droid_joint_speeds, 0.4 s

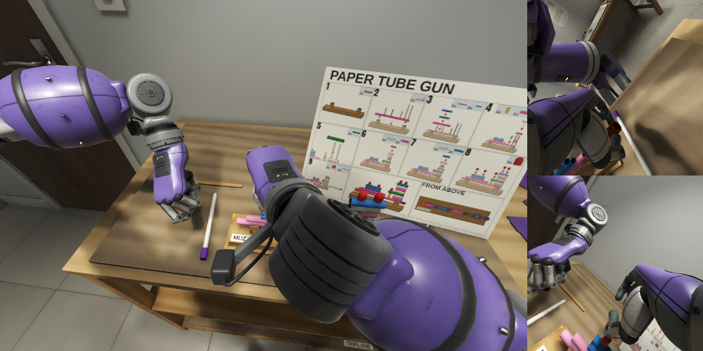R joints 83 8 -72 134 8 -90 53, 385 159 156, 36 30 -88, 66 58 47, 10, tips 18 29 107, 18 65 108, 6 43 74, -10 40 66. L joints 95 85 -73 117 122 -88 -135, 332 285 73, 23 -31 -92, 91 41 8, 7, tips 18 -31 106, 18 -61 108, 7 -45 63, -10 -43 56. Torso joints 374. Base. Head 28 46. Camera 174 38 434, 61 33 -72, 47 -88 0

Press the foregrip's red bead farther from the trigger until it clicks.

[0.00, 0.00, 0.00, 0.00, 0.00, 0.00, 0.00, 0.89, 0.000, 0.000, 0.000, 0.000, 0.000, 0.000, 0.000, 0.000, 0.000, 0.000, 0.000, 0.000, 0.00, -0.01, 0.01, 0.01, -0.01, -0.05, -0.06, 1.00, 0.000, 0.000, 0.000, 0.000, 0.000, 0.000, 0.000, 0.000, 0.000, 0.000, 0.000, 0.000, 0.000, 0.000, 0.000, 0.000, 0.00, 0.00]
